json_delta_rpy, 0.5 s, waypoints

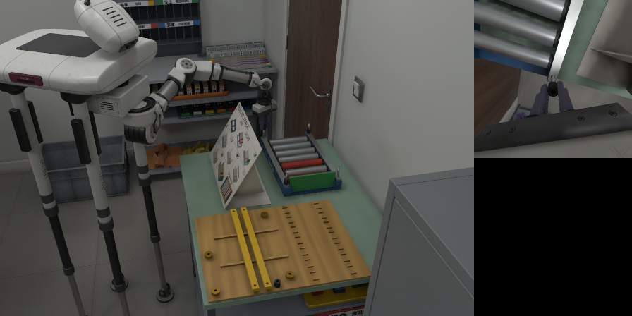R 563 533 122, 0 0 -100, -49 -87 0, 18. Base. Camera 1095 -1298 1169, -29 79 -54, 94 33 -2

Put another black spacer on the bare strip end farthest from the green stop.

{"arm": {"position": {"x": -0.1, "y": 0.0, "z": -12.0}, "grip": 0.09}, "base": {"forward": 0.2, "left": -0.3, "turn_left": 0.0}}
